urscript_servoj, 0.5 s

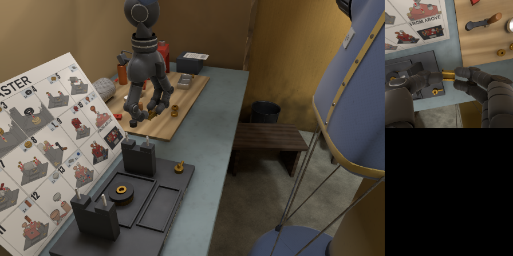R joints 122 9 -120 113 -56 20 -58, 635 73 926, 0 -1 -100, -36 -93 1, 21, tips 0 -23 159, 15 21 160, -15 21 160. Torso joints 607. Camera 420 673 1293, 13 -83 -55, -98 -18 3
servoj([2.1315, 0.1652, -2.0984, 1.9806, -0.9837, 0.3487, -1.0057])
rq_move(220)
set_thumb([0.000, -0.023, 0.159])
set_index([0.015, 0.021, 0.160])
set_middle([-0.015, 0.021, 0.160])
set_torso([0.607])

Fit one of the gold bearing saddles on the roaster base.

servoj([2.1712, 0.0224, -2.0427, 1.8530, -0.9746, 0.4578, -1.1904])
rq_move(244)
set_thumb([0.000, -0.016, 0.155])
set_index([0.015, 0.014, 0.157])
set_middle([-0.015, 0.014, 0.158])
set_torso([0.606])
